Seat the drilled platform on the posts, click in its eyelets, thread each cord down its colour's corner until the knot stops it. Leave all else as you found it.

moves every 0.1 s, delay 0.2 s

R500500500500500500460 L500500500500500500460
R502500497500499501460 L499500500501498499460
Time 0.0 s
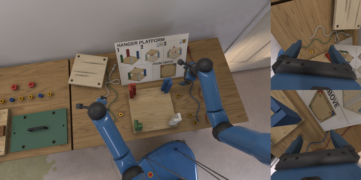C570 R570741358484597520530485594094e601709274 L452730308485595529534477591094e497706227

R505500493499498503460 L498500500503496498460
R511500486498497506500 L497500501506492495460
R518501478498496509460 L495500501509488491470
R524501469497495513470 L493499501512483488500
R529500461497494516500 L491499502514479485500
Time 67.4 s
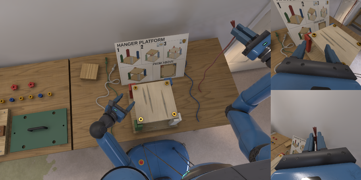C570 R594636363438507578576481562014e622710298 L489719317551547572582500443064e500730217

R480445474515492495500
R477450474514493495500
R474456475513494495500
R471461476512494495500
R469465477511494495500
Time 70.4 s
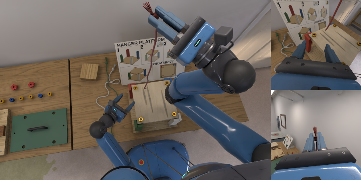C570 R510581326421482559561468572014e541669307 L489719317551547572582500443064e500730217

R500506499
R500505500
R500503500
R500502500
hold
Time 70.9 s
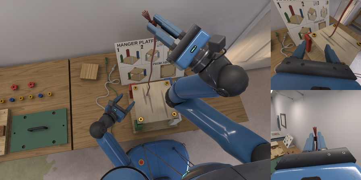C570 R509587326421483559561468572014e542674306 L489719317551547572582500443064e500730217

hold
hold
hold
hold
hold
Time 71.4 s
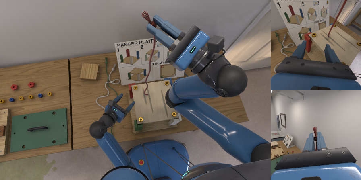C570 R509587326421483559561468572014e542675305 L489719317551547572582500443064e500730217

hold
hold
hold
hold
hold
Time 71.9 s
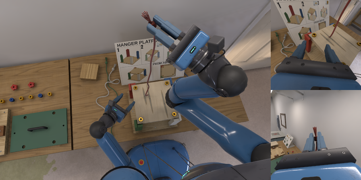C570 R509587326421483559561468572014e542675305 L489719317551547572582500443064e500730217

hold
hold
hold
R501500498
R502500496
R503500494
